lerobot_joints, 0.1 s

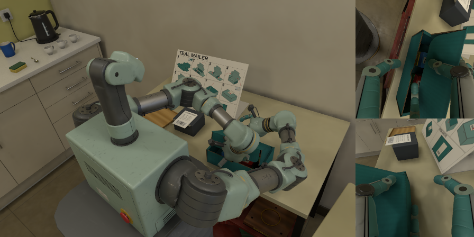R joints 60 15 -63 52 131 -76 71, 602 35 85, -5 83 -56, 83 -28 -49, 90, tips 0 -53 147, 46 27 146, -46 27 146. L joints 83 -8 -103 95 125 -139 34, 424 -32 109, 28 44 -86, 47 71 52, 67, tips 0 41 147, 36 -21 147, -36 -21 147. Torso joints 399. Base. Camera -220 -469 951, 52 57 -63, 67 -73 -11
{"right_j1.pos": 60.2, "right_j2.pos": 14.6, "right_j3.pos": -62.5, "right_j4.pos": 52.0, "right_j5.pos": 131.1, "right_j6.pos": -76.0, "right_j7.pos": 70.7, "right_grip.pos": 63, "right_thumb_x.pos": 0.0, "right_thumb_y.pos": -52.5, "right_thumb_z.pos": 146.6, "right_index_x.pos": 45.9, "right_index_y.pos": 26.8, "right_index_z.pos": 146.3, "right_middle_x.pos": -46.0, "right_middle_y.pos": 26.7, "right_middle_z.pos": 146.3, "left_j1.pos": 82.7, "left_j2.pos": -8.1, "left_j3.pos": -102.9, "left_j4.pos": 95.0, "left_j5.pos": 125.2, "left_j6.pos": -139.5, "left_j7.pos": 34.4, "left_grip.pos": 47, "left_thumb_x.pos": 0.0, "left_thumb_y.pos": 41.1, "left_thumb_z.pos": 146.8, "left_index_x.pos": 35.5, "left_index_y.pos": -20.7, "left_index_z.pos": 146.6, "left_middle_x.pos": -36.3, "left_middle_y.pos": -20.8, "left_middle_z.pos": 146.6, "t1.pos": 398.5, "forward.pos": 0.0, "left.pos": 0.0, "turn_left.pos": 0.0}

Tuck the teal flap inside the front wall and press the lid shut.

{"right_j1.pos": 60.0, "right_j2.pos": 14.8, "right_j3.pos": -62.4, "right_j4.pos": 52.4, "right_j5.pos": 131.0, "right_j6.pos": -75.5, "right_j7.pos": 70.8, "right_grip.pos": 64, "right_thumb_x.pos": 0.0, "right_thumb_y.pos": -52.7, "right_thumb_z.pos": 146.2, "right_index_x.pos": 46.2, "right_index_y.pos": 26.9, "right_index_z.pos": 146.3, "right_middle_x.pos": -48.2, "right_middle_y.pos": 25.7, "right_middle_z.pos": 146.3, "left_j1.pos": 82.3, "left_j2.pos": -7.8, "left_j3.pos": -102.5, "left_j4.pos": 95.5, "left_j5.pos": 124.4, "left_j6.pos": -140.0, "left_j7.pos": 32.8, "left_grip.pos": 48, "left_thumb_x.pos": 0.0, "left_thumb_y.pos": 41.6, "left_thumb_z.pos": 147.0, "left_index_x.pos": 36.4, "left_index_y.pos": -20.0, "left_index_z.pos": 146.6, "left_middle_x.pos": -37.5, "left_middle_y.pos": -21.5, "left_middle_z.pos": 146.7, "t1.pos": 398.5, "forward.pos": 0.1, "left.pos": 0.1, "turn_left.pos": 0.0}
